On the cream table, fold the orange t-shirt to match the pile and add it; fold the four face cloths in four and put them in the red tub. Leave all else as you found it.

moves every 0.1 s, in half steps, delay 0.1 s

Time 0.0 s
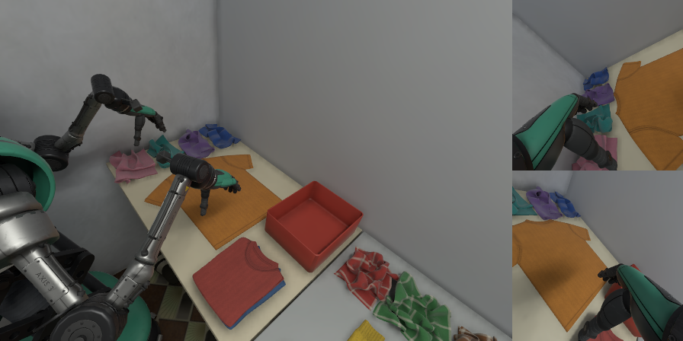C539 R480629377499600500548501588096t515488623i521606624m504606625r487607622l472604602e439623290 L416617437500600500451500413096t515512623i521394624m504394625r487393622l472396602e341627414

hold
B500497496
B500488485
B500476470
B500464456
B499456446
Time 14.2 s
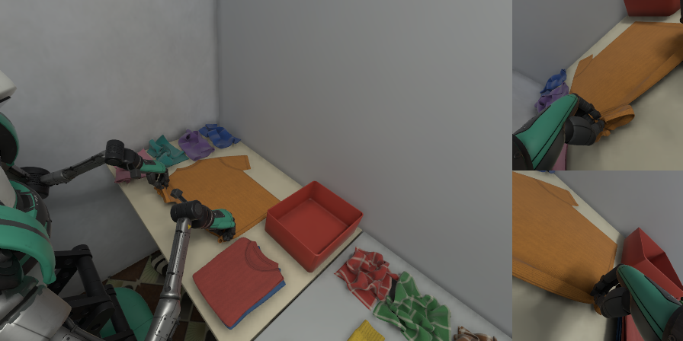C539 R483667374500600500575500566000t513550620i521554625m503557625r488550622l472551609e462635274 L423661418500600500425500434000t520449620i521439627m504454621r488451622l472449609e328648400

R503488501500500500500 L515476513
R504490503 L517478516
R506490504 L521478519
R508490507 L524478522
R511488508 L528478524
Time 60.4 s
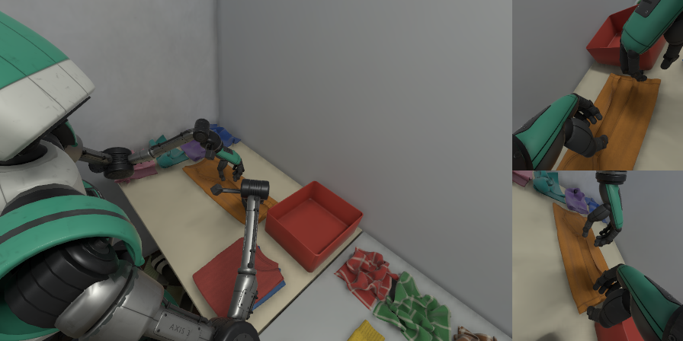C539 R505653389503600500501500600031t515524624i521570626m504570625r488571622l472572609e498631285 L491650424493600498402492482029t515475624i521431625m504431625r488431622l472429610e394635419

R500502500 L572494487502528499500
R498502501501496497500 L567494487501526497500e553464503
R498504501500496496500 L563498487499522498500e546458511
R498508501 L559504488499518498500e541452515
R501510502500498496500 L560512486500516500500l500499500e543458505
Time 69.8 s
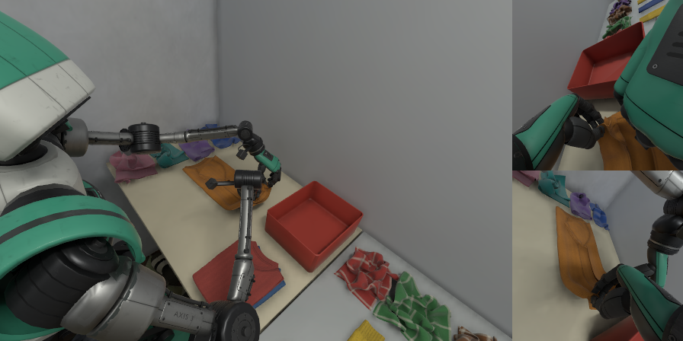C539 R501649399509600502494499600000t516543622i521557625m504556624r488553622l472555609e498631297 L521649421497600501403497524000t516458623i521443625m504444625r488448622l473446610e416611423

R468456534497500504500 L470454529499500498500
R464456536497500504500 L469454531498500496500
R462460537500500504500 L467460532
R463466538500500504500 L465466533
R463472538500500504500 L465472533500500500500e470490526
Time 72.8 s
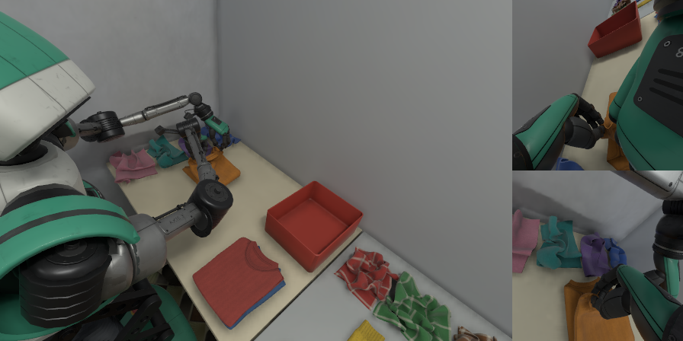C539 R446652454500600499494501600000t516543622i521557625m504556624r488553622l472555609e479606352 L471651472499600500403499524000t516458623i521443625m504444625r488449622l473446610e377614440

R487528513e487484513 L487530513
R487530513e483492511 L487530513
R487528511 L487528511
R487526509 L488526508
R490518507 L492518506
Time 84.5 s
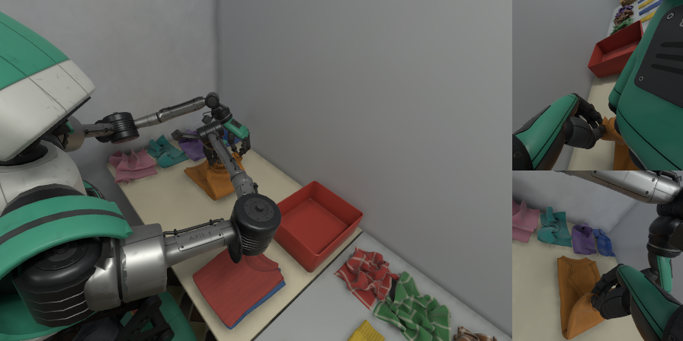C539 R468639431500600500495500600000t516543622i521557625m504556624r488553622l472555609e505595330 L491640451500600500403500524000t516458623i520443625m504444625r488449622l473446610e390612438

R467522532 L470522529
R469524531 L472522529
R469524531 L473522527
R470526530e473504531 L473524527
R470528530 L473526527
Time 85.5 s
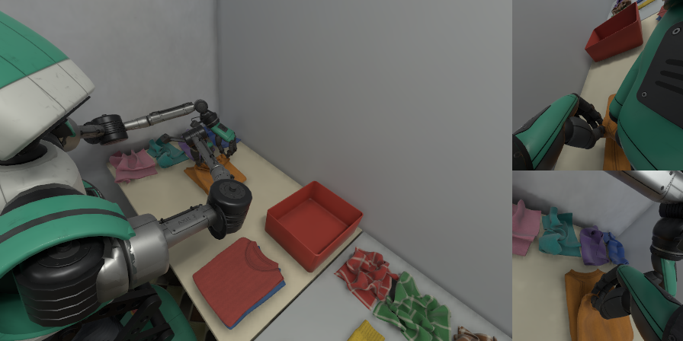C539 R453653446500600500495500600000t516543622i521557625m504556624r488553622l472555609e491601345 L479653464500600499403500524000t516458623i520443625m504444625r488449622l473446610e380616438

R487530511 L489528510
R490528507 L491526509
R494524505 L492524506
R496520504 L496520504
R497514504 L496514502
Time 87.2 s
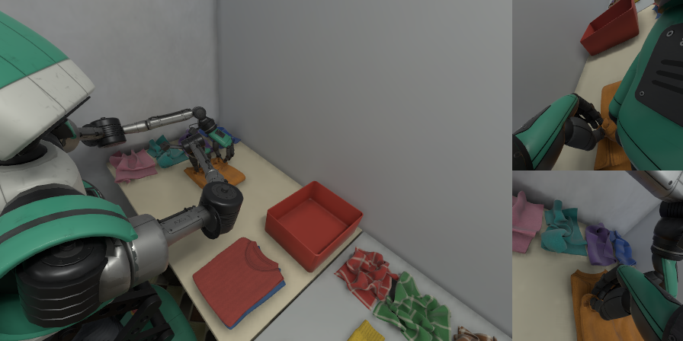C539 R451661448500600500493500600011t515535624i521560625m504561625r488561622l472562609e487605347 L476661466500600500403500526011t515465624i521440625m504440625r488439622l472438609e379618437

Rt500496500i500502500m500502500r500502500l501503500 L498500501t500504500i500498500m500498500r500498500l501497500
R502500499500498500500t500493500i500506500m500506500r500507500l501508500 L498500501500504500500t500507500i500493500m500493500r500493500l500492500
R502500499500498500500t500499500i500502500m500502500r500502500l500503500 L498502501t500502500i500498500m500498500r500497500l500496500
Rt500493500i500507500m500507500r500507500l500508500 Lt500507500i500493500m500493500r500492500l500492500
Rr500505500 Li500495500l500494500
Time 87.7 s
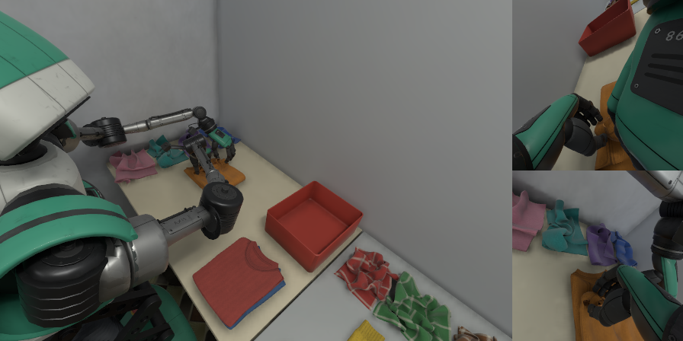C539 R452662448500600500491500600025t515527624i521567625m504567625r488567622l472570610e488605346 L476662467500600500404500528025t515473624i521433625m504433625r488432622l473431609e379618438

R500500500
Lm500498500
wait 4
R499492498t500501500r500498500l500498500 L500492500501502502500t500501500i500499500l500499500
R500482496500504500500t500502500i500498500m500498500 L500484500502504504500t500503500i500497500m500498500r500498500l500498500
R503470492500508500500t501506499m500499500r500495500l500494500 L501472502503506505500
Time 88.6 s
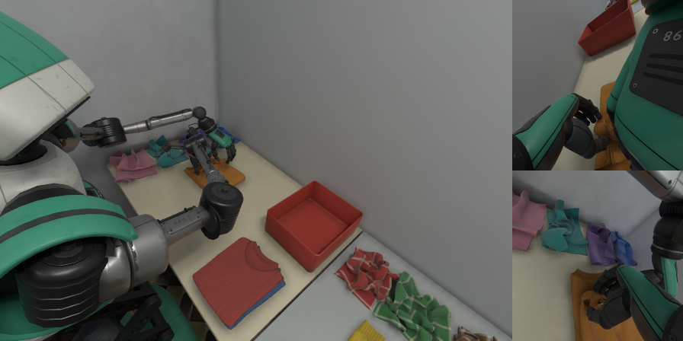C539 R452661448500600500491500600033t515523624i521571625m504571625r488571622l473573610e488604346 L476661467499600500404499529034t515478624i521429625m504428625r488428622l473426609e380617438

R504464489498510501500t501512498i500494499m500497499e514478497 L503468501504508507500t500503500i500497500m500497500r500497500l500497500
R503466487500512500500t501517496i500492498m500496499r500496500l500496500 L502466499502510508500
R504476485500514500500t499500501i500498500m500496500r500499500l500499500 L501472497502510508500t500503500i500498500m500497500r500497500l500497500
R507486479500516500500t500496501m500500501r500497500l500497500 L501480497502510508500
R511494472498520501500t499493503m500500501r500499500l500499500 L501488497504510509500t500503500i500497500m500498500r500498500l500498500
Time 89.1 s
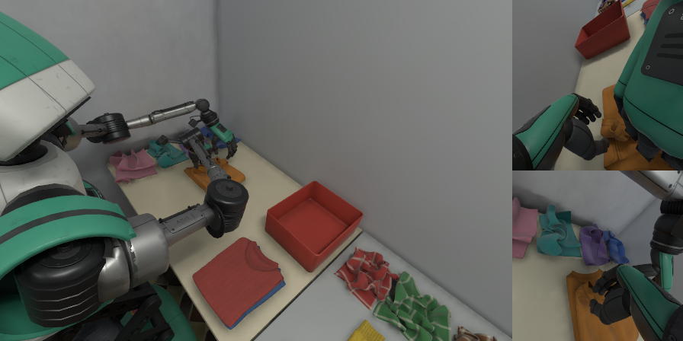C539 R453654445500600500501500600016t515534623i521565624m504566625r488566622l472568610e492601344 L476654467494600503407493536042t515482624i521425625m504424625r488424622l473422609e384613439

R518498464498526501500t500498500 L500492496504510509500m500498500
R522500458500530500500t500505499i500498500m500498500r500499500l500499500 L497492495504512509500t500502500i500497500m500498500r500498500l500498500
R526500454500532500500t500501500i500497500m500496500 L496494493504512509500m500498500r500498500l500498500
R526500454497532499500t500503500i500499500m500499500r500498500l500498500 L496494491505514511500t501503500i500498500m500498500r500497500l500497500
R525500461497530499500t500498501i500499500m500498500e517498480 L495496489505514511500
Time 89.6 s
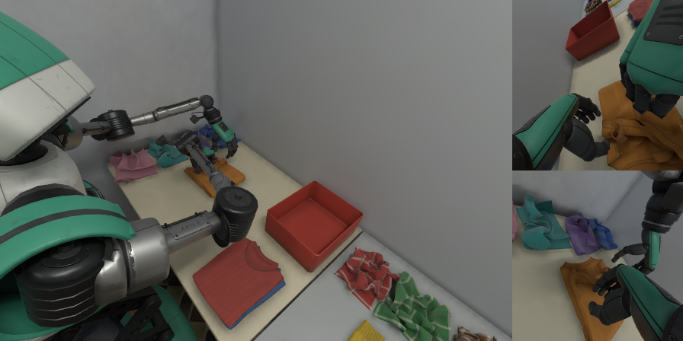C539 R458654435500600500525500597017t515532624i521564625m504565625r488564622l472566610e497602338 L475652466486599508412484544048t514485624i521421625m504421625r487421622l472419609e388610439

R523500466500528500500t500501500e514496484 L492498488504514509500t500503500i500498500m500498500r500498500l500498500
R522504471500526500500t500505498i500496499m500497499 L489500487504514507500i500498500m500498500r500498500l500498500
R518508478498524501500t500501500i500497500m500497500r500499500l500499500 L488502484504514509500t500502500i500498500m500498500r500498500l500498500
R517514480497522499500t500502500i500499500m500499500 L481506480504516509500t500502500i500498500m500498500r500498500l500498500
R518518482499522498500t500497502i500501501m500499501 L479508477506516508500t500502500i500498500m500498500r500498500
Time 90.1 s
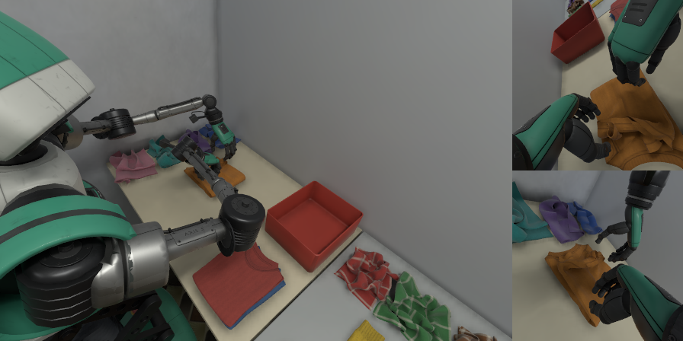C539 R463655428499600500547500588012t515534623i521561625m504562625r488562622l472564610e500603334 L472652463480597514420475554055t515488624i521418625m504418625r487418622l472415609e388610439

R515522481500520500500t500499500i501500500m500499500 L474512475506516508500t500502500i500498500m500497500r500498500l500498500
R513526482500520500500t501506498i500496499m500497499 L474510475506516508500t500502500i500498500r500498500
R513524485500518500500t500499500i500499500m500499500 L476512474504514509500t500502500i500498500r500498500l500498500
R512522487499516498500t500499501r500499500 L479510477504512507500t500502500i500498500m500499500r500498500
R507516492498510501500t500499500i500501500m500499500 L485508483502508504500
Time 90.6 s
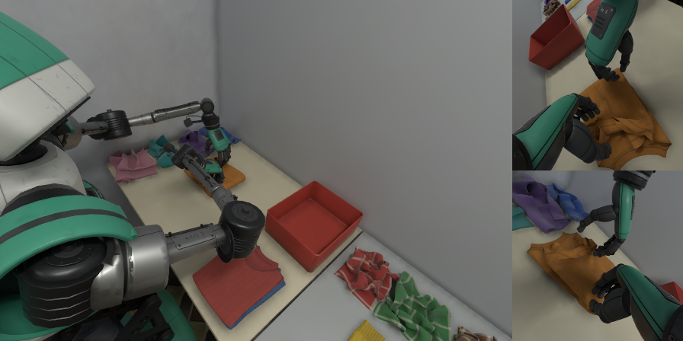C539 R467660424500600500562500579010t516535623i521560625m504560625r488562622l472564610e500607333 L466655457476594522430467563060t515491624i521416625m504415625r487415622l472412609e384612440

R504512496500506500500t500499501i500500501m500501500 L488504490501506502500
R502506499500504500500t500499500 L493502495501504502500
Rm500501500
R499498498
Ri500500499
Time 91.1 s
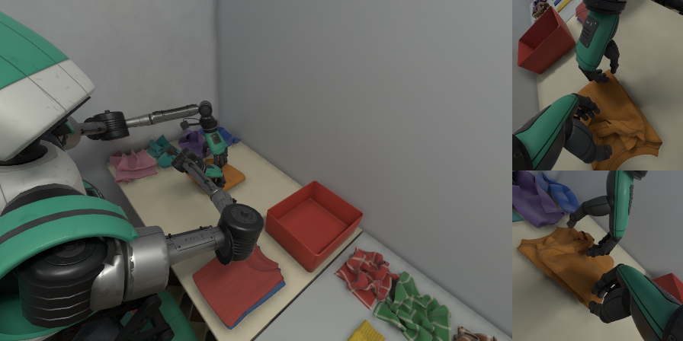C539 R468663423500600500565500576013t515533624i521561626m504561625r488561622l472564610e499608333 L464656455475594524433465565062t515492624i521415625m504415625r487414622l472412609e383612440

R500498500
hold
R500500500
R500502500
hold
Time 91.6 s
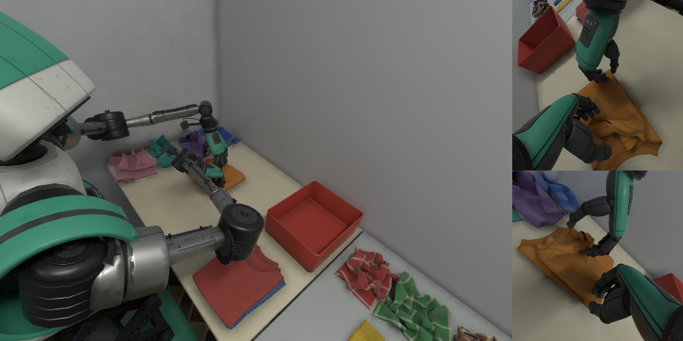C539 R468663423500600500565500576013t515533624i521561625m504561625r488561622l472564610e499608333 L464656455475594524433465565062t515492624i521415625m504415625r487414622l472412609e383612440

R500504500
hold
R499504498
hold
R499502498
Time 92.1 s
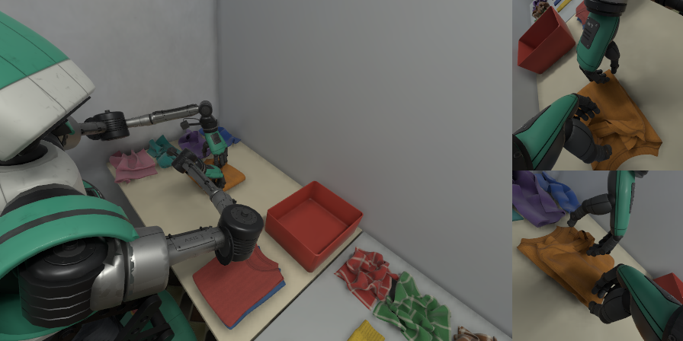C539 R468664423500600500565500576013t515533624i521561625m504561625r488561622l472564610e499608333 L464656455475594524433465565062t515492624i521415625m504415625r487414622l472412609e383612440

R500502500
hold
R500502500
R500502500
R500504500
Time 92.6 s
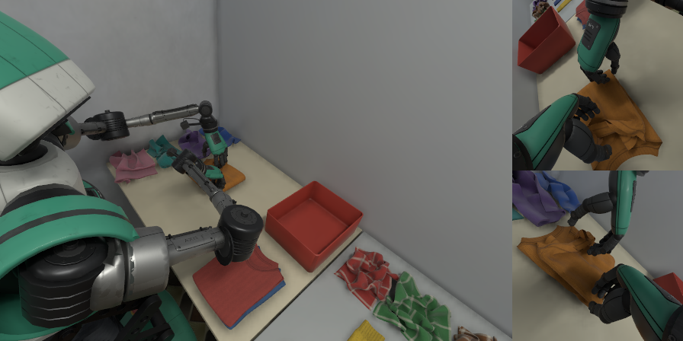C539 R468664423500600500565500576013t515533624i521561625m504561625r488561622l472564610e499608333 L464656455475594524433465565062t515492624i521415625m504415625r487414622l472412609e383612440

hold
R499502498
R499502498
hold
R500502500
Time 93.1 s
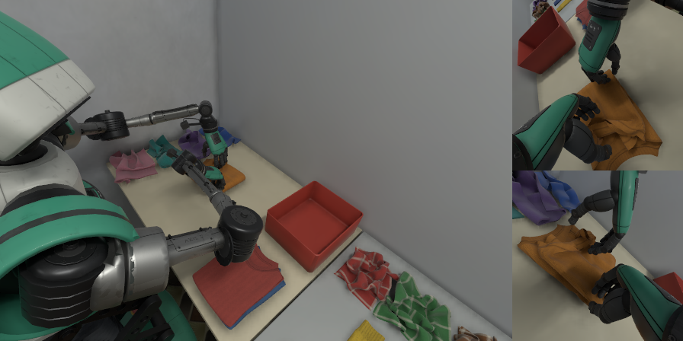C539 R468665423500600500565500576013t515533624i521561625m504561625r488561622l472564610e499609332 L464656455475594524433465565062t515492624i521415625m504415625r487414622l472412609e383612440

hold
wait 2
R500502500
R500508500
R500514500
R500514500
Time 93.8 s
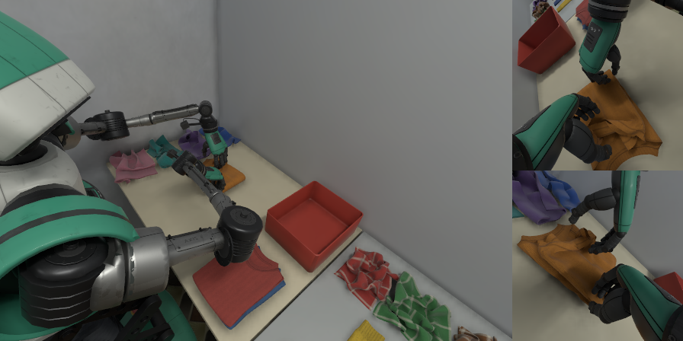C539 R468666423500600500565500576013t515533624i521561625m504561625r488561622l472564610e499609332 L464656455475594524433465565062t515492624i521415625m504415625r487414622l472412609e383612440

R500512500
R500508500
hold
Ri500501501
Rt500502499i500501500r500496500l500496500
Rt500507499i500498500m500499500r500495500l500494500
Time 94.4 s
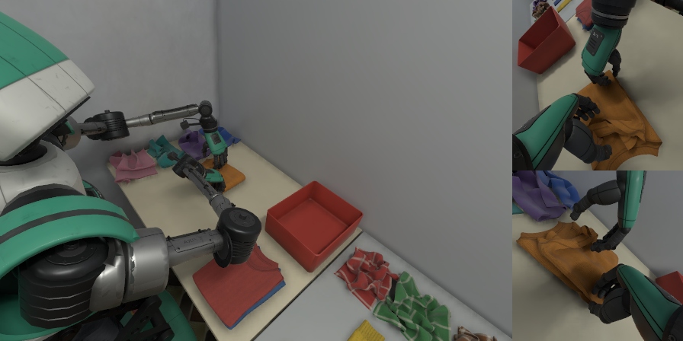C539 R468668423500600500565500576012t515533624i521560625m504560625r488561622l472564610e498610332 L464656455475594524433465565062t515492624i521415625m504415625r487414622l472412609e383612440

Rt501509498i500497499m500498500
Rt501509498i500496499
R499504498500498500500t500504499m500498500r500498500l501498500
Rt499500500i500499500
R499502498500500500500t500498501m500499500
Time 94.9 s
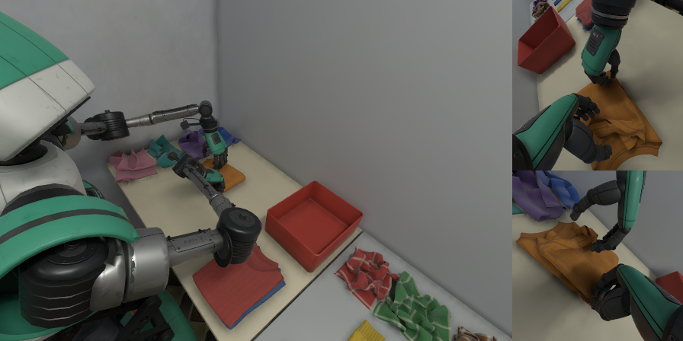C539 R468668423500600500565500576002t516541623i521557624m504558625r488555622l472557610e498610332 L464656455475594524433465565062t515492624i521415625m504415625r487414622l472412609e383612440

R499502498t500498501r500499500l500499500
Rt500498500i500500501
Rt500499500r500499500
Rt500499500l500499500 L501500502
Ri500501500 L504504504
L510510506
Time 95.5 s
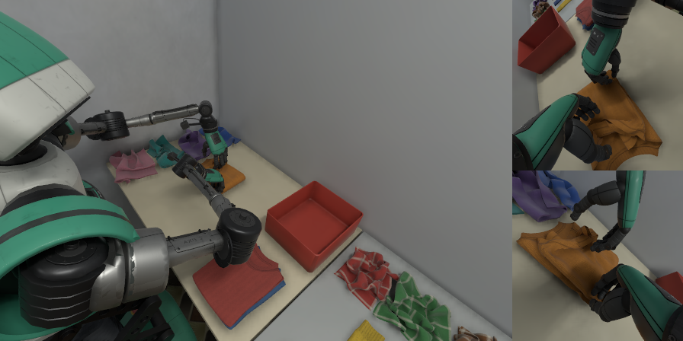C539 R468668423500600500565499576006t515537624i521557625m504558625r488554622l473555610e498610332 L464656456475594524433465565062t515492624i521415625m504415625r487414622l472412609e383612440

Rt500499501 L514516511500498500500
L518520513
L516518514
Rr500499500 L513514512
Rl500499500 L505508511
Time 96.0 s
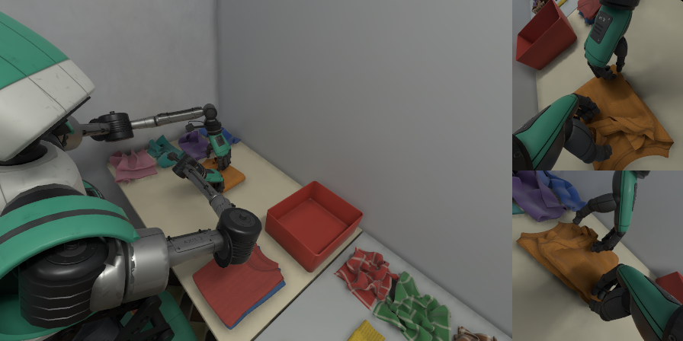C539 R468668423500600500565500576007t515536625i521558625m504558625r488554622l473555610e498610332 L468660459475594524432465565062t515492624i521415625m504415625r487414622l472412609e388612438

L497504513
L488502517e489492505
L484500521
L480500523
L479502521499500498500
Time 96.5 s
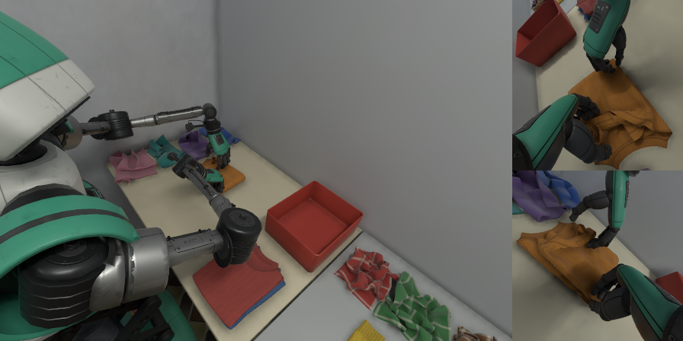C539 R468668423500600500565500576007t515536625i521558625m504558625r488553622l472554610e498610332 L465661463475594524432465565062t515492624i521415625m504415625r487414622l472412609e386611439

L481502521
L482500522
L484500521
L483500524
L483502524
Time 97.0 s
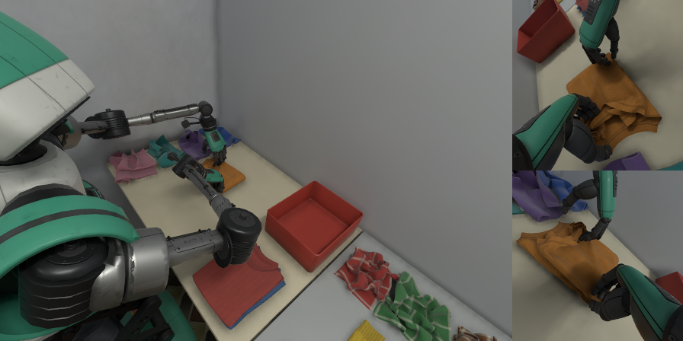C539 R468668423500600500565500576007t515536625i521558625m504558625r488553622l472554610e498610332 L461661469475594524432466565062t515492624i521415625m504415625r487414622l472412609e384611440

L481500525
L480502523
L480500523
L481502521
L484500521
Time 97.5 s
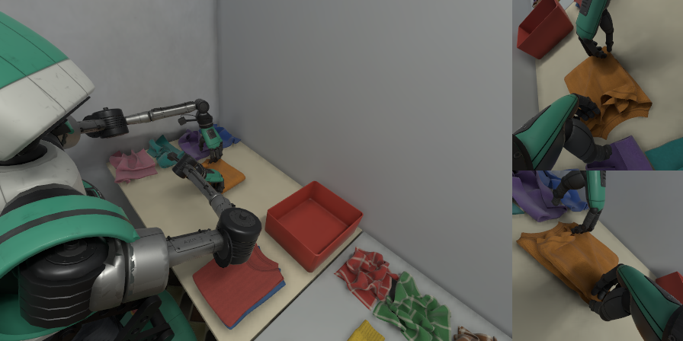C539 R468668423500600500565500576007t515536625i521558625m504558625r488553622l472554610e498610332 L456662475476594524432466565062t515492624i521415625m504415625r487414622l472412609e382610441

L485502519
L487500518
L489500514
L491500513
L494500510
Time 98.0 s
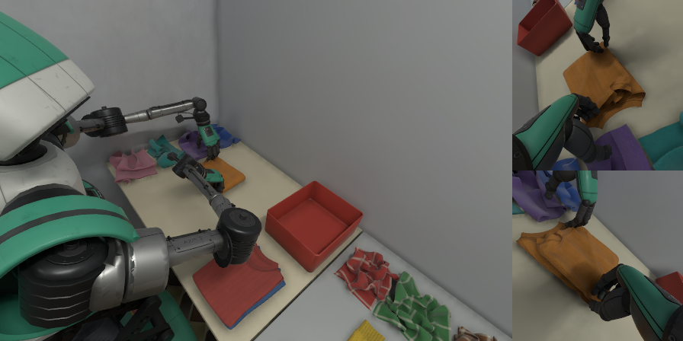C539 R468668423500600500565500576007t515536625i521558625m504558625r488553622l472554610e498610332 L453662479476594524432466565062t515492624i521415625m504415625r487414622l472412609e381609441

L497498508
L500488504499500498500
L503476501496500497500
L502460499495500494500
L504452500492500493500
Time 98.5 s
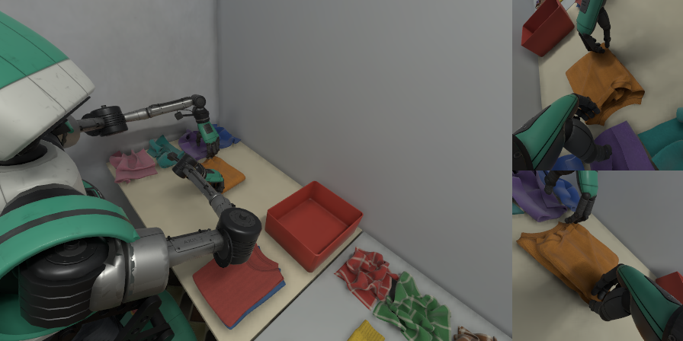C539 R468668423500600500565500576007t515536625i521558625m504558625r488553622l472554610e498610332 L453658480477595522431469565062t515492624i521415625m504415625r487414622l472412609e381608442

L504454500494500492500
L504464498496500496500
L502482499496500497500
L500492500
hold
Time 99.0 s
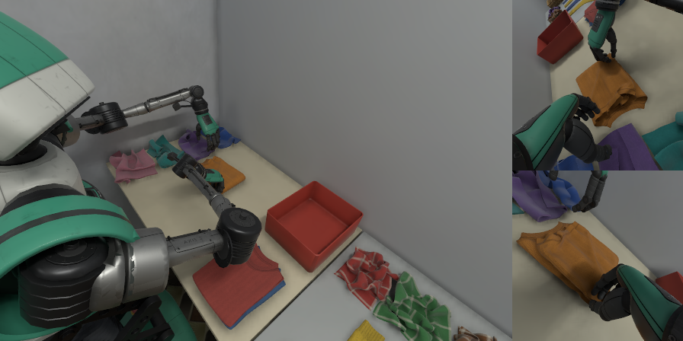C539 R468668423500600500565500576007t515536625i521558625m504558625r488553622l472554610e498610332 L454651480482597518430474567062t515492624i521415625m504415625r487414622l472412609e381606443

hold
hold
R501494497l500501500 L502498499t500499500i500501500r500501500l500501500
R500482496t500499499i500502500m500501500r500503500l500504500 L504496496501500502500t500497500i500503500m500503500r500503500l500502500
R502466495t500497500i500503501m500503501r500508500l500505499 L507494492t500494500m500501500l500503500
R504452494i500502500l500505499 L509492487t500497500m500502500l500501500
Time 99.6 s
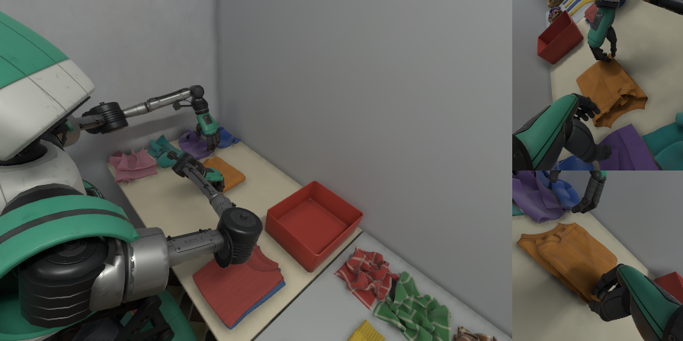C539 R468665422500600500565500576009t515535624i521559625m504559625r488556622l473557609e499609332 L455650479481596518430474566058t515489624i521417625m504417625r487416622l472414609e381606443

R504448491t500497500i500503500m500503500r500507500l500507500 L511492486503500501500t500498500i500502500r500503500l500503500
R505450488498500501500t500498500 L512494483t500493500i500505500m500503500r500504500l500504500
R508458480 L515496481501500502500t500497500i500504500m500504500
R514464475e521480479 L517496476501502502500t500496500i500502500m500502500r500504500l500503500
R521468461e530480465 L521498470t500499500i500502500m500502500r500502500l500501500
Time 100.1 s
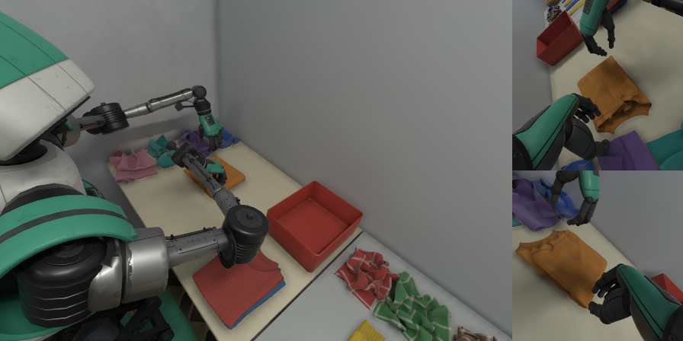C539 R470654418500600499565500576015t515532624i521562625m504562625r488563622l472564609e503605329 L458649474480596519431472566048t515484624i521421625m504420625r487421622l472419609e383606442

R530470447500498500500e533482450 L522498464501500502500i500501500r500504500l500503500e504500500
R535470436e537486435 L525500461502500504500t500494500i500504500m500502500
R540470429500498500500e536484424 L528496457t500497500i500504500m500505500r500504500l500503500
R541474421e534484416 L528500453501502502500r500502500l500503500
R544476418498498501500e530482407 L530500452t500499500i500501500m500501500r500502500l500503500
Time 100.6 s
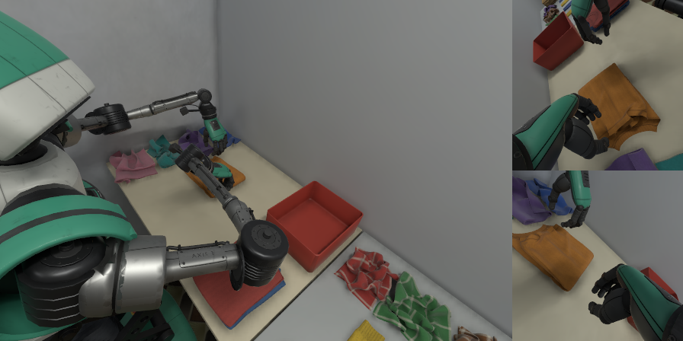C539 R479647402500600500564500577015t515532624i521562625m504562625r488563622l472564609e512601312 L464648464478595521432470567039t515480624i521426625m504425625r487426622l472423609e385607442

R544478418e525480403 L530498454t500492499i500504500m500501500
R542480419498498501500 L530498452t500501500i500499500r500502500l500502500
R540482422500498500500 L529500454503502501500t500497500i500502500m500503500
R536480429 L530500456t500502500i500501500
R531484433 L528502457t500498500i500501500m501500500r500501500
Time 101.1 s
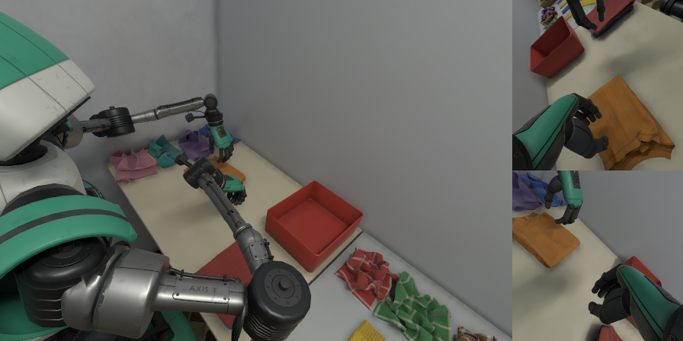C539 R489641383500600500563500578015t515532624i521562625m504562625r488563622l472564609e515596288 L472648453478595522433468567034t515476624i521428625m504427625r488428622l472426609e389609440

R529486437 L528504457t500493499i500504500m500501500r500501500l500501500
R527486437 L530510456t500500501i501500500
R526486436 L531514455t500496499i500503499m500503499r500501500
R526486436 L530518454500502500500t500504500i500499500m500502500
R525488443 L529518454t500503500i500500501
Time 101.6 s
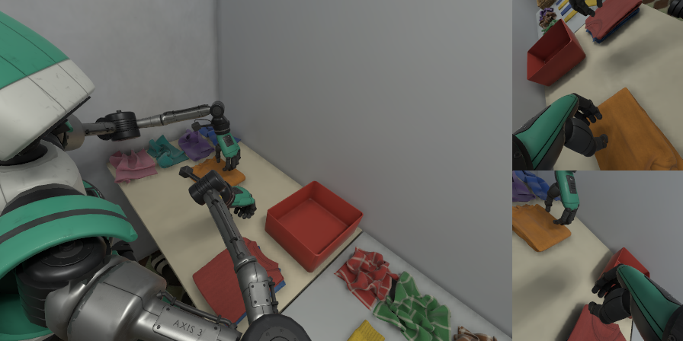C539 R496638366499600500563500578015t515532624i521562625m504562625r488563622l472564609e512591267 L479651442478595523433468567028t515473624i521430625m504429625r488429622l472427609e395611437

R518492464 L525522461i500499501
L522522467
L513516480
hold
hold
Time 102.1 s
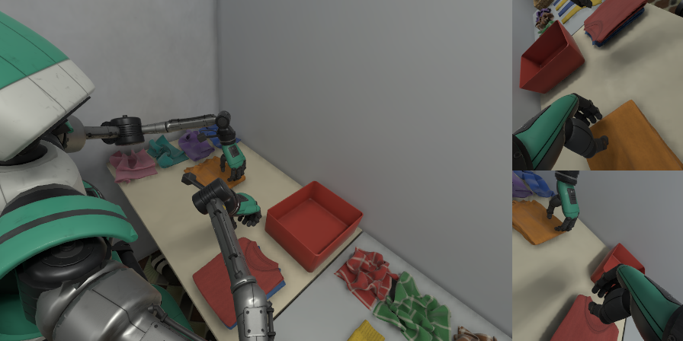C539 R498637362499600500563500578015t515532624i521562625m504562625r488563622l472564609e509589261 L484655435478595523433468567032t515477624i521430626m504429625r488429622l472427609e398613434

L500498500
hold
L502502499
L504508498497502499500
L504516496
L507524492
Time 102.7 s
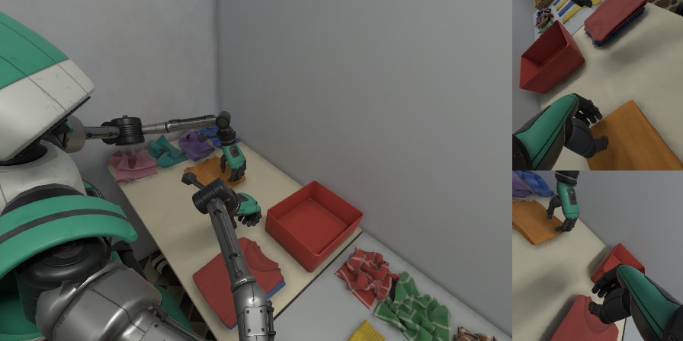C539 R498637362499600500563500578015t515532624i521562625m504562625r488563622l472564609e509589261 L484656435478595522434469568032t515477624i521430626m504429625r488429622l472427609e399613434

L508528489
L507528492
L504524496
L501522497
L499518498
